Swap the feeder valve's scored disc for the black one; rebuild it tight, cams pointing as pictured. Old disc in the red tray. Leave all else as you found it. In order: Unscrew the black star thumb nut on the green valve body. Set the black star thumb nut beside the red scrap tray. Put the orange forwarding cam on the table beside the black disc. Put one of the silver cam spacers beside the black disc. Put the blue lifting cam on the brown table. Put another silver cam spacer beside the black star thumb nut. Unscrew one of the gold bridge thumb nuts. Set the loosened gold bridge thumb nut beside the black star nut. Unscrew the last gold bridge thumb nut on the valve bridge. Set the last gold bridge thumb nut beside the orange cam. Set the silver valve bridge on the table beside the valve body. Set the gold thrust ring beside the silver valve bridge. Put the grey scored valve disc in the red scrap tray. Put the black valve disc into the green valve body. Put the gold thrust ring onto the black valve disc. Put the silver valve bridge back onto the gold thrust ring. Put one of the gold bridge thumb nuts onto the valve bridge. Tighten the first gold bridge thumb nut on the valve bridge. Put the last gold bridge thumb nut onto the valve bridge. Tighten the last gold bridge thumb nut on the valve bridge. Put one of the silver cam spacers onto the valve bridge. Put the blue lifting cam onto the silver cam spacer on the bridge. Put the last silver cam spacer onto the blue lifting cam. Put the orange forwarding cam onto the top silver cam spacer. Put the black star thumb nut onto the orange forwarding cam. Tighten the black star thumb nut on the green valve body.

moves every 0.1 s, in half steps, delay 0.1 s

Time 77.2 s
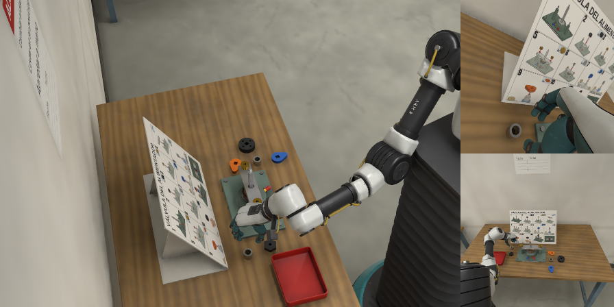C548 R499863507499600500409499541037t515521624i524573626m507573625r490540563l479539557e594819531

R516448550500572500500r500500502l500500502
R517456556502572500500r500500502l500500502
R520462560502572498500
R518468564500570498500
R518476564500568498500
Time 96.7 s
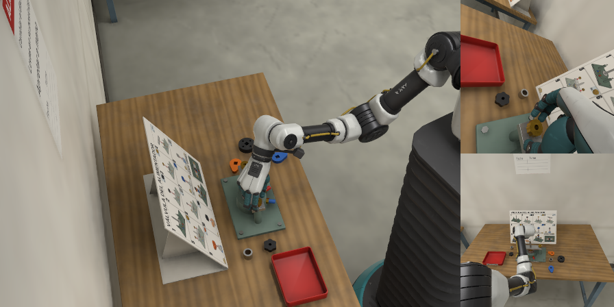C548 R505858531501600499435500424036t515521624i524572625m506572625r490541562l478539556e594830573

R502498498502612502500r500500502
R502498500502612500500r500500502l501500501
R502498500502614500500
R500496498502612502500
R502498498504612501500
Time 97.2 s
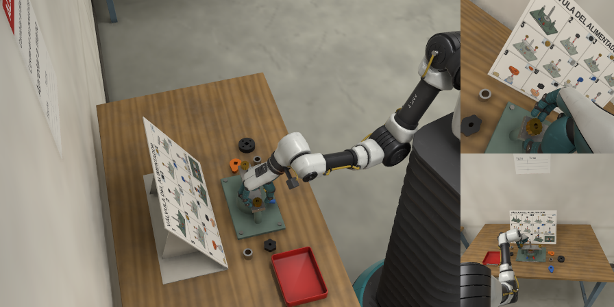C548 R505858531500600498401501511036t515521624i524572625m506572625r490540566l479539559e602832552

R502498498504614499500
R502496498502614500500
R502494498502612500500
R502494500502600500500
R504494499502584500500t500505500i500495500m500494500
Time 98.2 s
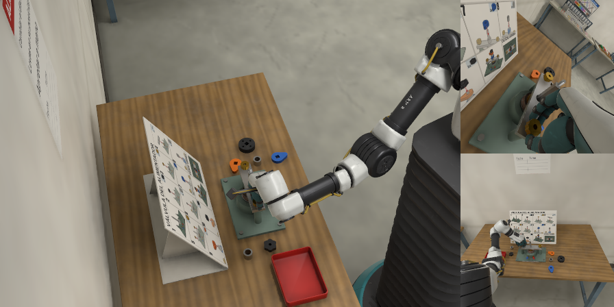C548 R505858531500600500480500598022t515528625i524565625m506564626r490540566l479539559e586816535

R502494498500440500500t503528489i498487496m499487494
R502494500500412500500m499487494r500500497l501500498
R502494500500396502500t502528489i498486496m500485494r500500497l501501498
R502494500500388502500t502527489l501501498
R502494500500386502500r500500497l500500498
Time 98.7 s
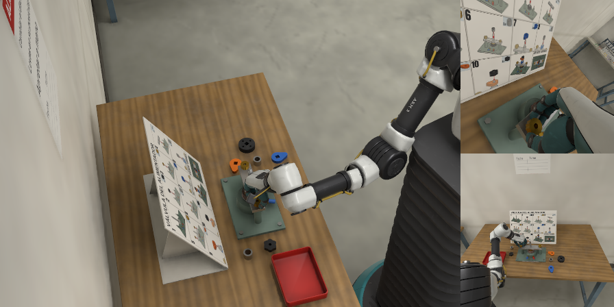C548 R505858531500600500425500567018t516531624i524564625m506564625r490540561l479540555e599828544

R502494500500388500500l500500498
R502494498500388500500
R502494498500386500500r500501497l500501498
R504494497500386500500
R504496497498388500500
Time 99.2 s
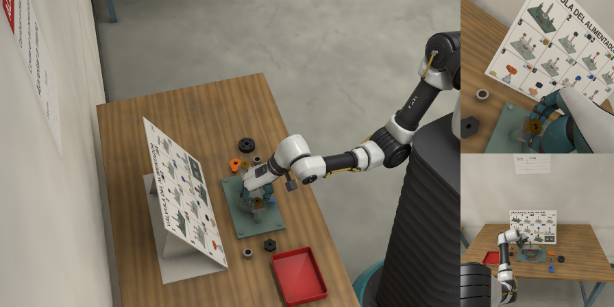C548 R505858531500600501403500476018t515531624i524564625m506564625r490541558l479540552e600833564

R504496497498386500500
R504496497498388498500r500501499l500501499
R504496497500388498500
R504496497500388498500
R506496497498390498500
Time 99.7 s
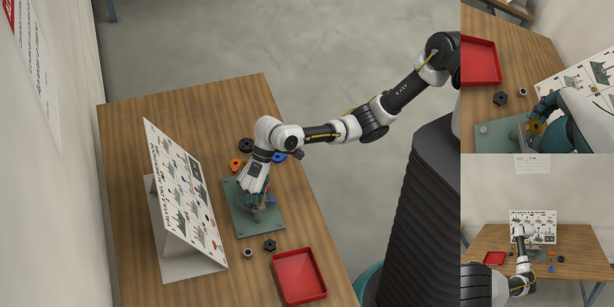C548 R505858531500600501466501406018t515531624i524563625m506564625r490542556l478542551e583823576

R506496497498400498500
R506496497498416500500
R508494497500448500500
hold
hold
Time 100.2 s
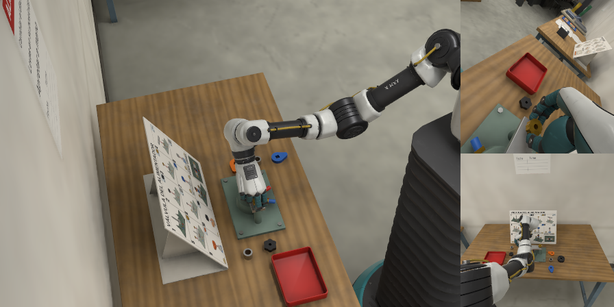C548 R505858531500600500532500405018t515530624i524563625m506563625r490542556l478542551e571812568

hold
R506496497t501515495i499494498m500492497
R506496497500508500500t501500500i501500500m500499500
R506494497500532500500t500498500i500502500m500502500
R504496499500560502500t501497500i500505500m500504500
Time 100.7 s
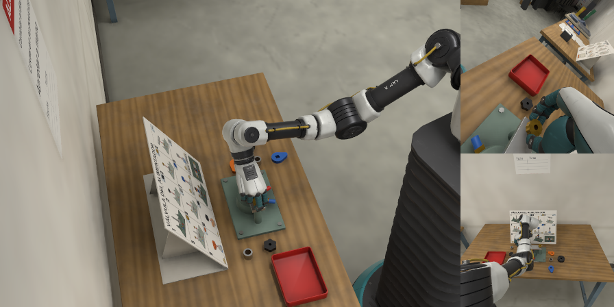C548 R505858531501600499530499404021t514528624i524563625m506564625r490542556l478542551e573814569

R504496501502586502500t501493499i499509500m500509499r500499502l500499501
R504498501500602500500t501493500m500508500l501497503
R504498497500608500500t501496500m500505500r500499506l501498505
R501498496498608502500
R501496496500608502500l500500502
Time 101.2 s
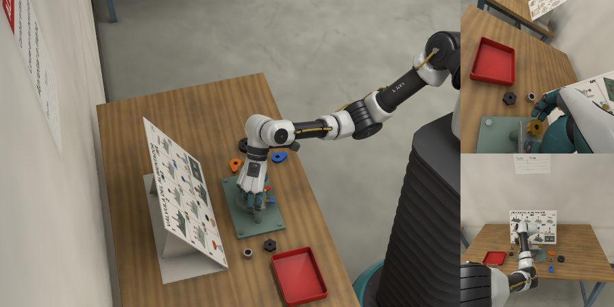C548 R505858531501600500454500411037t515520624i524572625m506573625r490541560l479539555e590827576

R502496498500608502500r500500502l500500503
R502496500500610502500r500500502
R502498500502608502500l500500503
R502498500502608502500r500500502
R502496498502608500500r500500502
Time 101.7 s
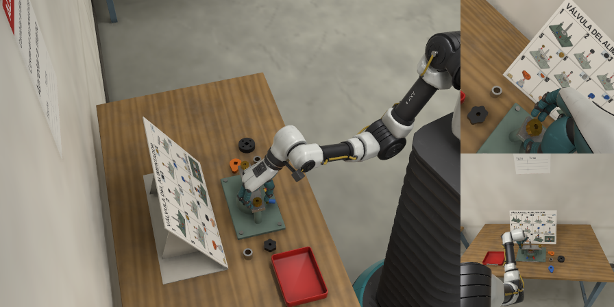C548 R505858531500600499401500484036t515521624i524572625m506573625r490541564l478539559e602833558

R502496498502608500500
R502496498504608499500
R502498498504610499500
R502496498502608502500
R502496500502596502500
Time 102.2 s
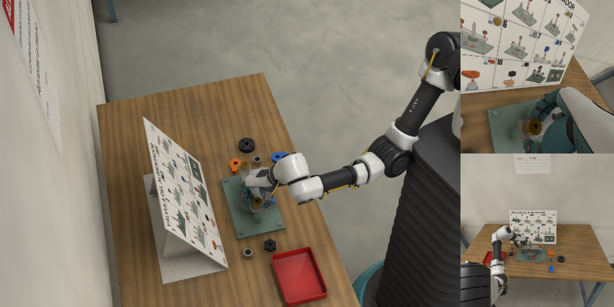C548 R505858531500600499429501570036t515521624i524572625m506573625r490541566l478539559e595825541

R504494499502578500500t500505500i500495500m500494500
R504494499502548498500t500511500i500489500m500488500
Ri500489500
Rt500508500i500496500m500495500
R504496499500494500500t500503499i500498499
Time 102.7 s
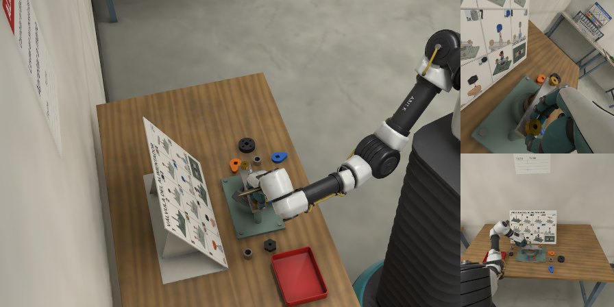C548 R505858531500600500468500595021t515528624i524564626m506564626r490541566l478539559e588818536

R504498497500470500500t501515495i499493497m500492496r500500498l501500499
R504498497500442500500t502525490i498487495m499487493r500500497l501500497
R504496499500416500500t502528489i497485495m499485493
R502496500500402502500t502528489m499484493r500500497
R502496500500394502500i498485495r500500497l501500498
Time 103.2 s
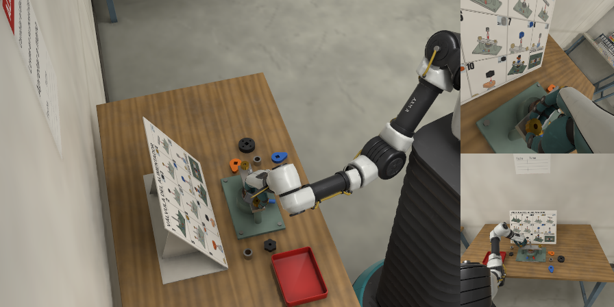C548 R505858531501600500431501572018t516531624i524564625m505563625r490541563l479539557e598827542

R504496499500392502500l501501498
R502496500500392500500t501527489i498485495r500500497l500501498
R502496498500390500500l500500498
R502496498498392500500r500501497l500500498
R504496497498392500500
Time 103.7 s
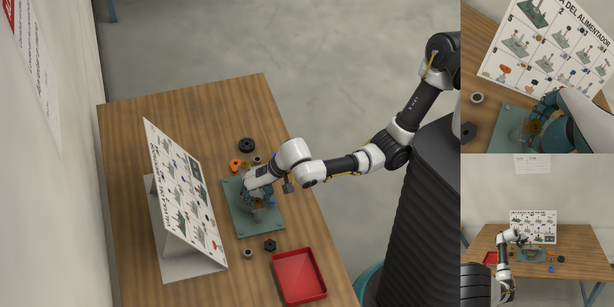C548 R505858531500600501401500487017t516531624i524563625m505563625r491541559l479540554e601833561

R504496497498392500500
R504496497500390500500r499501498l500501499
R504496497500392500500
R504498497500392498500
R504498497498392498500r500501499l500501499
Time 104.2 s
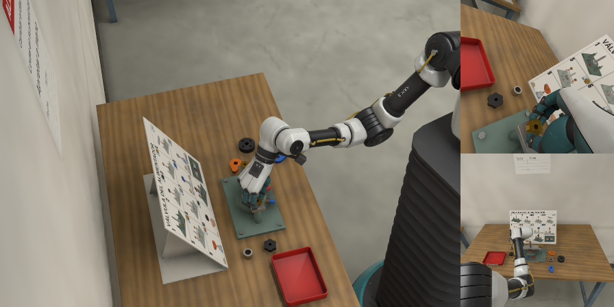C548 R505858531500600501451501413017t515531624i524563625m505563625r490542556l479541552e587825576

R504496497498396498500
R504496497498406498500
R504496497500420500500
R504488497500450500500
R504482499
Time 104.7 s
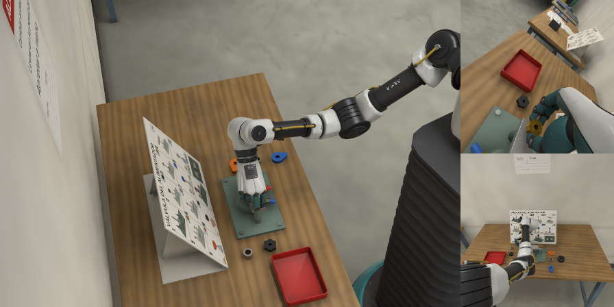C548 R505858531500600500529500404017t514530624i524562625m505563625r490543556l478542551e572813568

R504476499
R504476499
R504482499
hold
hold
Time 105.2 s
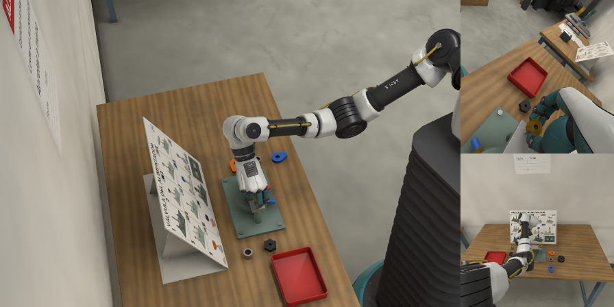C548 R505854531500600500533500405017t514530624i524562625m505563625r490543556l478542551e571812568

hold
hold
R511492492500506500500
R524490484500514500500
R542490471500526502500
R559494462500536502500t504528489
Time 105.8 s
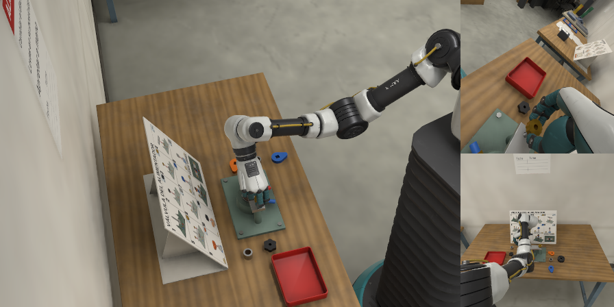C548 R508853529501600500526500403017t514530624i524562625m505563625r490543556l478542551e576817570

R575508452500546500500
R583524446498554500500
R577550449498558500500
R562570460500558500500
R540588473500556500500
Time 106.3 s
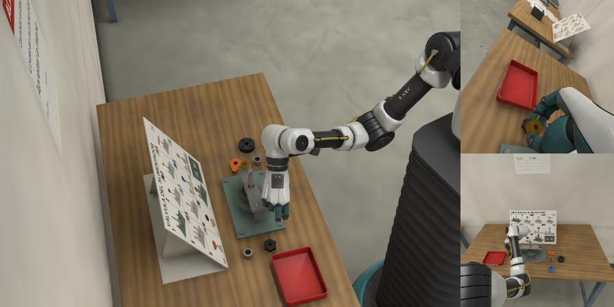C548 R525860518500600500483500401017t514530624i524562625m505563625r490543556l478542551e601833567

R522590486500550500500
R511580494500532502500
R504562499
R500542500
R502524500500500500500
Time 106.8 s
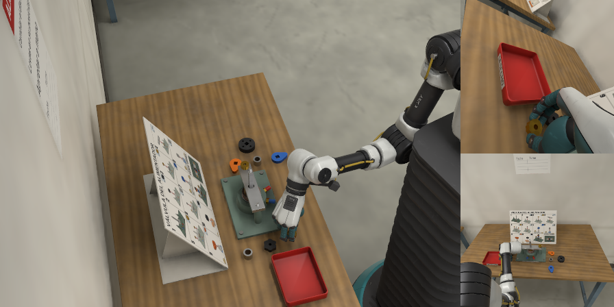C548 R529880515500600500455500410017t515530624i524562625m505563625r490543556l478542551e613837564

R502510498
hold
hold
Rt503522493i498489497m500489496
Rt501508498i499496499m500496499
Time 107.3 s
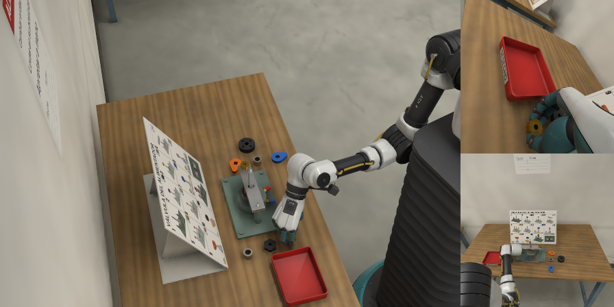C548 R529882515500600499455499411019t514529624i524563625m505563625r490543556l478542551e613837564

Rt500499500i500501500m500501500
R502498500t500497500i500503500m500503500
R502486500t500496500i500505500m500505500
R502470500t501489500i500512500m501512500r500500503l500498504
R502442502t501491500r500499504l500499503
R503422508t501496500i500504500m501504500r500498507l501498506
R502408528r500499504
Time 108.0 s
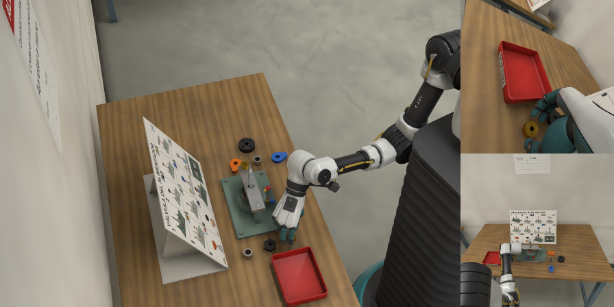C548 R530874516500600499455499410041t515519624i524575625m506575625r490542559l478540554e612837565

R502404550r500501504l500500503
R498414567r500500502l500500502
R493432572500502498500r500500502l500500502
R491452560500518498500
R491468544500534500500r500499501
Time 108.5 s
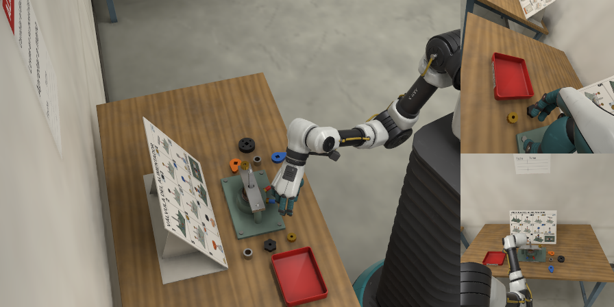C548 R529855530500600500454499411038t515520624i524573625m506573625r490541564l478539559e605833584

R489476534500552500500r500499501
R487478534502562500500r500499501
R485482535502568500500
R482482537500568500500r500500501
R480484538500568500500
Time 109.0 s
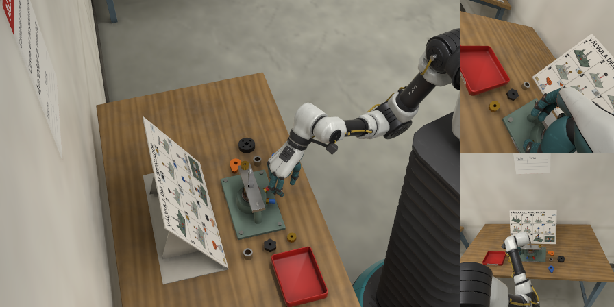C548 R525850539500600500418500443038t515520624i524573625m506573625r490540566l479539559e610835585

R478486538502568500500
R475488536502570500500
R475488534502568500500
R473490533502570502500
R471492533502568502500
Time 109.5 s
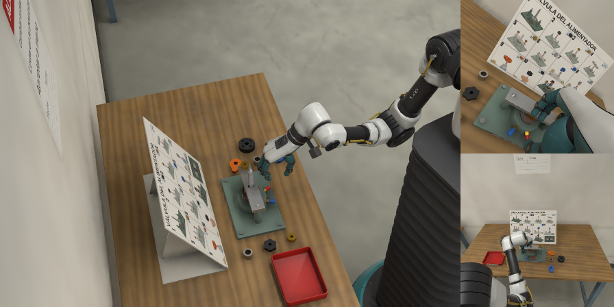C548 R519847549500600499400500499038t515520624i524573625m506573625r490540566l479539559e608835576

R470494531502568500500
R469492531502568500500
R468494529502568500500
R468496529502568500500
R466498530502568500500
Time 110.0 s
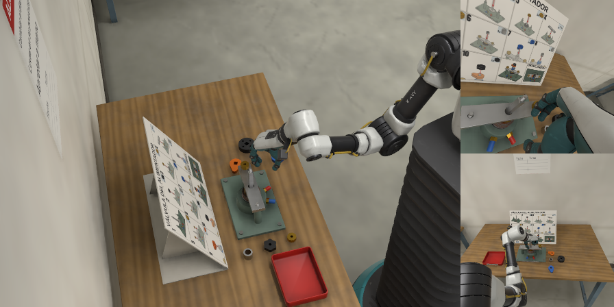C548 R511846557500600500417500555038t515520624i524573625m506573625r490540566l479539559e599832567

R466500528500568500500
R466502526500568500500
R466504526500568500500
R465506524502568500500
R467510521502568500500
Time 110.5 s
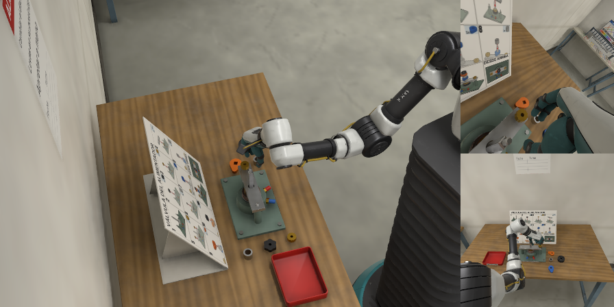C548 R502847564500600500462500592038t515520624i524573625m506573625r490540566l479539559e583823560

R474516516500560500500
R483522511500552502500
R493532505500532502500
R500540502500514502500
R504538499
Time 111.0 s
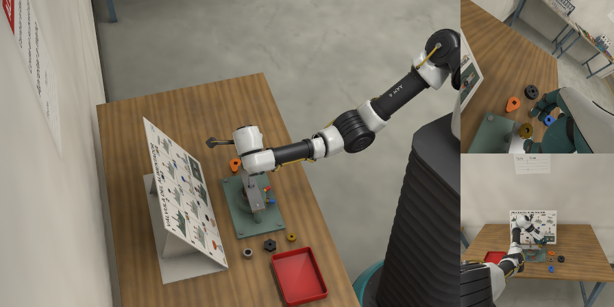C548 R496854568500600500503500600038t515520624i524573625m506573625r490540566l479539559e575814556

R504526499500500500500
R502510500
hold
hold
hold
